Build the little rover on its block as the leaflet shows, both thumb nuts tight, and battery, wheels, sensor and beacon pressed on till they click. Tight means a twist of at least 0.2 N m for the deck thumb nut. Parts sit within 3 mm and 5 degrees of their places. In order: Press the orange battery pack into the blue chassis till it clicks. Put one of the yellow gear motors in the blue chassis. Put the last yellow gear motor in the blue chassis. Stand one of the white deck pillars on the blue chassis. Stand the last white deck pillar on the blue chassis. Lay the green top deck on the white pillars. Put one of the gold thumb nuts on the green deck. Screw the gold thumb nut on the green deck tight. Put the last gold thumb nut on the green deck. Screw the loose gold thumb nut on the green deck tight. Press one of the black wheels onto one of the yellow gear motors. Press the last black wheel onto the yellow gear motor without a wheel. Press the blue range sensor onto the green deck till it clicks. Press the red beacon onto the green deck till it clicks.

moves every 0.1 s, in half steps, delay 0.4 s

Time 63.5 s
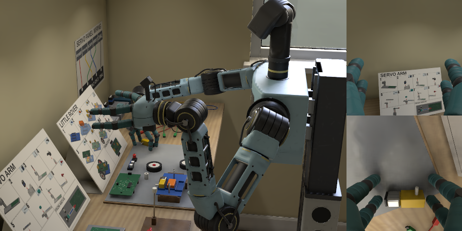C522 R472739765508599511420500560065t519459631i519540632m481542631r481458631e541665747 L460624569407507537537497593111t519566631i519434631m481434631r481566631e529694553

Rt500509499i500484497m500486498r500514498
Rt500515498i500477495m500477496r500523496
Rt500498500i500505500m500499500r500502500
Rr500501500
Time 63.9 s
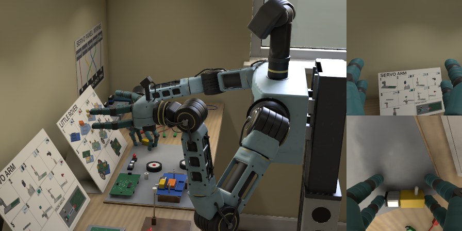C522 R472739765508599511420500560057t519463631i519536632m481538631r481462631e541665747 L460624569407507537537497593111t519566631i519434631m481434631r481566631e529694553

Ri500515502m500499500
hold
Rr500503499
Rm500497499
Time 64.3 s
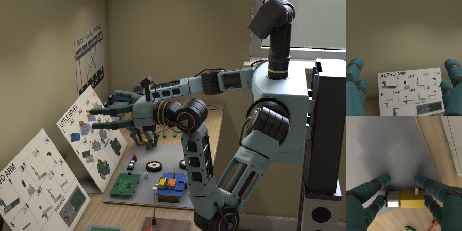C522 R472739765508599511420500560038t519470631i519525630m481537631r481463631e541665747 L460624569407507537537497593111t519566631i519434631m481434631r481566631e529694553

R502486496500498500500
R505464494500496500500m500496499r500504500
R512452472500484500500
R528454436500464500500m500496500
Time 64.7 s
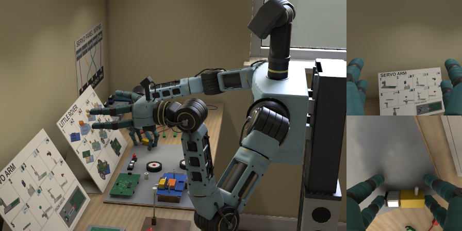C522 R472739765508599511420500560055t519464631i519535631m481538631r481462631e541665747 L460624569407507537537497593111t519566631i519434631m481434631r481566631e529694553

R544464399500444500500m500495500r500505500
R555472373500430500500
R560476363499422498500e543490531
R562478359498420497500r500505500e529490521
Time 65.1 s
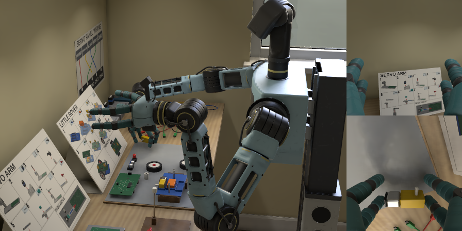C522 R473733762507599512415499553055t519464631i519536631m481538631r481462631e545663751 L460624569407507537537497593111t519566631i519434631m481434631r481566631e529694553

R562478359498418497500m500494500
R562478361498418497500r500506500
R561478364499418498500
R562478366499420498500m500494500
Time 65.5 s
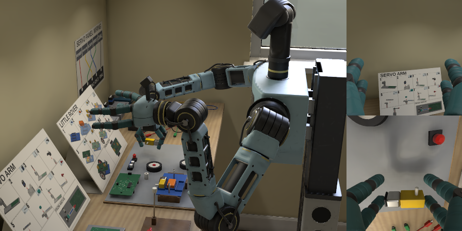C522 R482728741501599515401498515055t519464631i519536631m481537631r481463631e553662757 L460624569407507537537497593111t519566631i519434631m481434631r481566631e529694553

R561478367499420498500r500507500
R561478367498418497500
R559478368498418497500m500493500e464502476
R556478370499418498500r500507499
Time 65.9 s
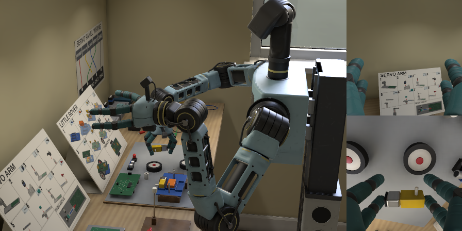C522 R491725719494599514405499470055t519464631i519536631m481537631r481463631e554662758 L460624569407507537537497593111t519566631i519434631m481434631r481566631e529694553

R555476373499418498500
R555476373499418498500m500492499
R553482377499420498500r500507499
R551494381500422500500
